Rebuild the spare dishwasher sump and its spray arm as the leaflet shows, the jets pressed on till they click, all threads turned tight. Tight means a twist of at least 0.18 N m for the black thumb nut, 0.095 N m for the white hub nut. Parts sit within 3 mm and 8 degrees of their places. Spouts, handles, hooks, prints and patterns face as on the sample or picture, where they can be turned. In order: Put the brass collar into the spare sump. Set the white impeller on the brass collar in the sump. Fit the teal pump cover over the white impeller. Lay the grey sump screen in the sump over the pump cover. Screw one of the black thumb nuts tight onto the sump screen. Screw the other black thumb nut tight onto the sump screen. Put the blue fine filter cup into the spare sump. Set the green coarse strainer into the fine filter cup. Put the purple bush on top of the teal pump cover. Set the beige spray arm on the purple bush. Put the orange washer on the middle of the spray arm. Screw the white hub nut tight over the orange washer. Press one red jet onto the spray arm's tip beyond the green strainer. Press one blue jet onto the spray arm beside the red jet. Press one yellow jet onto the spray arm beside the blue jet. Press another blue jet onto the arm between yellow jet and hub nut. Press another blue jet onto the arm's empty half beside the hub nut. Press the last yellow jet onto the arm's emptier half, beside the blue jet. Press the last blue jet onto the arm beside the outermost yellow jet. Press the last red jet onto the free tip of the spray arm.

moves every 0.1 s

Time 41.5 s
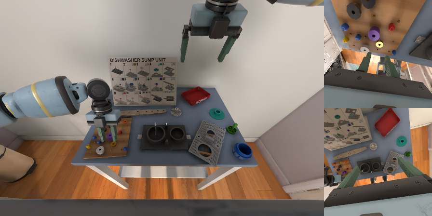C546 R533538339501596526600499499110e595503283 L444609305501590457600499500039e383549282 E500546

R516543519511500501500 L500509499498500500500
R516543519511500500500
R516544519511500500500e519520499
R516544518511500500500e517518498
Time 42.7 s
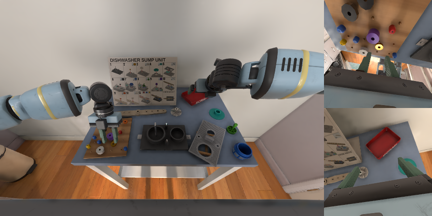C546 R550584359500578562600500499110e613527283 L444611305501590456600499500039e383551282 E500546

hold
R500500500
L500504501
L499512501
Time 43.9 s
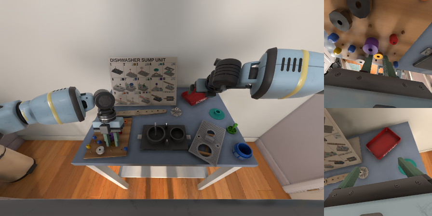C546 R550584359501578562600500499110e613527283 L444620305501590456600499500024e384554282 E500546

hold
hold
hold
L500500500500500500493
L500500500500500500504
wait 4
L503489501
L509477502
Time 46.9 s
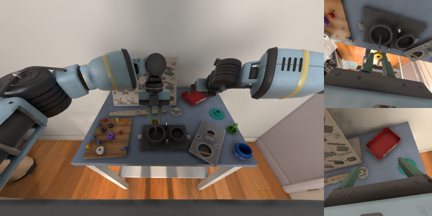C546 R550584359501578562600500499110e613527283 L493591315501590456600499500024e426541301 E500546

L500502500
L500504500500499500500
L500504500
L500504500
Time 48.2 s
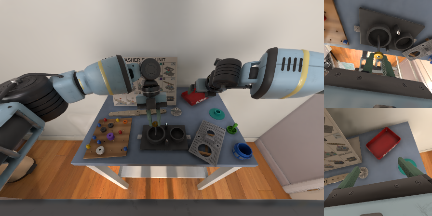C546 R550584359501578562600500499110e613527283 L493595316510590457599490501024e421546300 E500546

L500508500500500504500
L500511500500500507500
L500516500500500506500
L500521500
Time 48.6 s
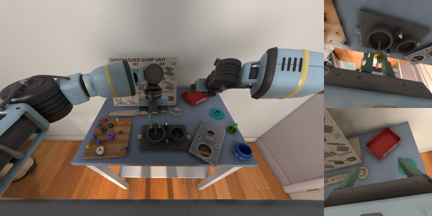C546 R550584359501578562600500499110e613527283 L493600316504590456600497501024e424547301 E500546

L500526500500500501500
L500530500e504512500
L501531500500500501500
L500528500
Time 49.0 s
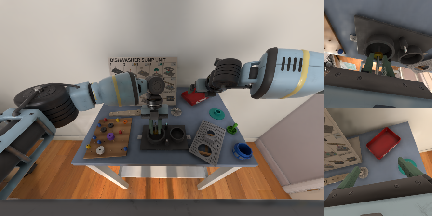C546 R550584359501578562600500499110e613527283 L493612316502590456600498501024e426553301 E500546

L500521500500500501500
L500513500
L500506500
L500502500
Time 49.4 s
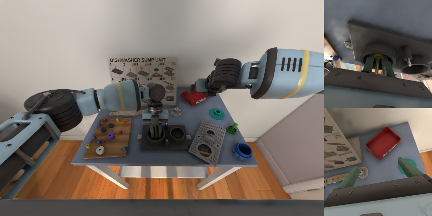C546 R550584359501578562600500499110e613527283 L493619315501590456600499501024e427556300 E500546

hold
hold
L500501500500500500510
L500501500500500500509
hold
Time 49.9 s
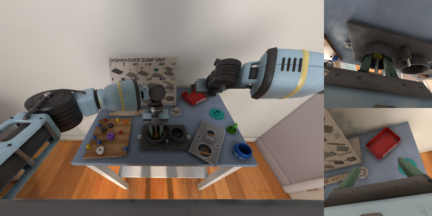C546 R550584359501578562600500499110e613527283 L493619316501590456600499501034e427556300 E500546

hold
hold
hold
L499486500
R498501500500500500460 L499470500
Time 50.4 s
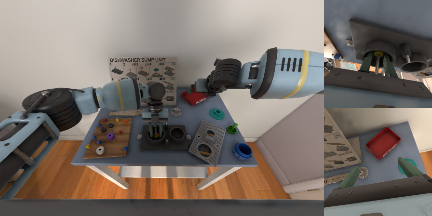C546 R550584359501578562600500499109e613527283 L493615315501590456600499501033e427555300 E500546

R488507500500500500460 L500455500e496475502
R476517500500500500460 L499450500501500500500e496471501
R465525500500501500460 L490451502503501500500e489471499
R457529501500501500460 L480459505506503500506
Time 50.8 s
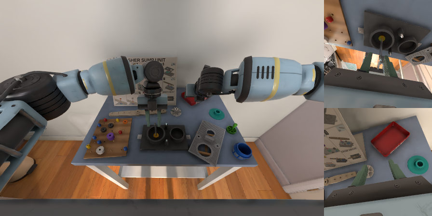C546 R538592359501578562600500499053e605530289 L490594316501591459600499500033e423544301 E500546

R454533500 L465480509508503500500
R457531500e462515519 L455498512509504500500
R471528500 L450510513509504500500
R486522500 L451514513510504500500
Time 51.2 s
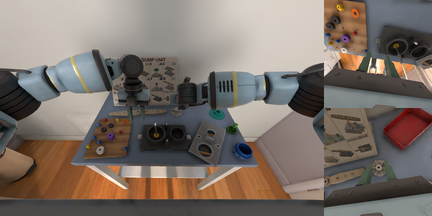C546 R523603359501578562600500498034e590536297 L474593321499596471600499495039e408540296 E500546

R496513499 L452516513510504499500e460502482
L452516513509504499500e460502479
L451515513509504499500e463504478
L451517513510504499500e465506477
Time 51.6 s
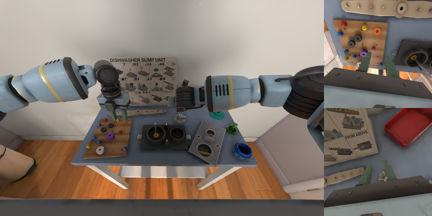C546 R522607359501578562600500499034e589539297 L449601327499599487599499488039e391542288 E500546

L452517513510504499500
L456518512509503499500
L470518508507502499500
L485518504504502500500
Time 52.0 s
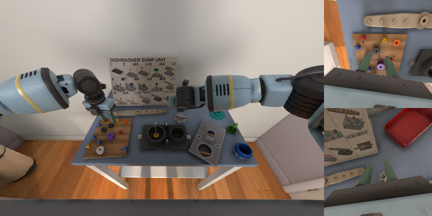C546 R522607359501578562600500499034e589538297 L433609331500600499599499484039e379545278 E500546

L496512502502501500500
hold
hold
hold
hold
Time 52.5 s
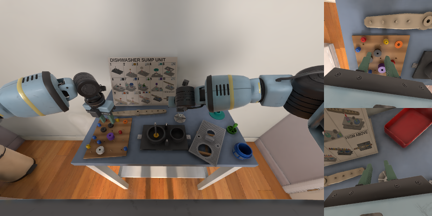C546 R522607359501578562600500499034e589538297 L433611331500600500599500483039e378547277 E500546

R501501498495500500500
R502501496489501500500
R502500495485502500500
R502500493482503501500
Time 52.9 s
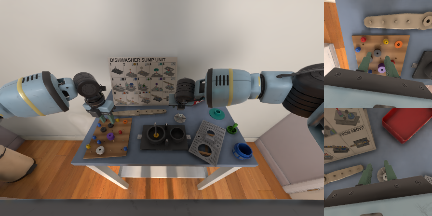C546 R523607357502588548600500496034e588537297 L433610331500600500599500483039e378547277 E500546

R502499492481503501500
R502500492481503501500
R502501492480503501500
R502500493480503501500
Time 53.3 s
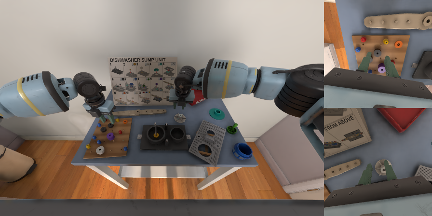C546 R524607354502598520600500492034e585538298 L433610331500600500599500483039e378547277 E500546

R502500493481503502500
R502501492481503502500
R503501492481503502500
R503500492481503502500
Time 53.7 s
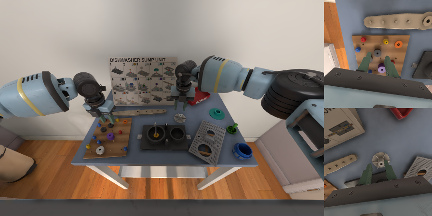C546 R525607350499600491599500487034e579542300 L433610331500600500599500483039e378547277 E500546

R503500493483502502500
R502500494484502502500
R502501494486502502500
R502500495488502502500
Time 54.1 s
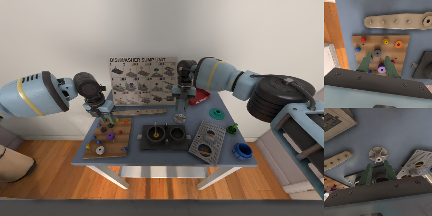C546 R526607348495595469599501484034e572546301 L433611331500600500599500483039e378547277 E500546

R502501495490502501500
R501501495492501501500
hold
R500500499499500500500
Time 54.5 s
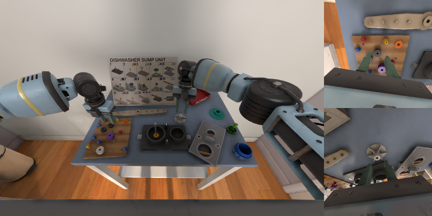C546 R526607346493591460599500483034e568549301 L433610331500600500599500483039e378547277 E500546

hold
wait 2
R500510500
R500519500
R500521499
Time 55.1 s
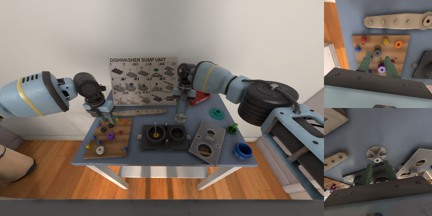C546 R526611346493591460599500483034e568551301 L433611331500600500599500483039e378547277 E500546

R500516500
R500509500
hold
hold
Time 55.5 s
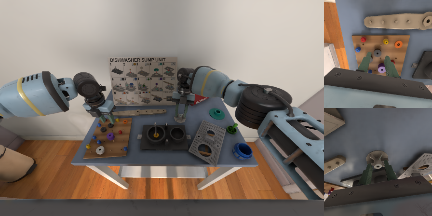C546 R526616346493592460599500483034e567553301 L433610331500600500599500483039e378547277 E500546

R501500500500500499480
hold
R500500500500500500500
hold
hold
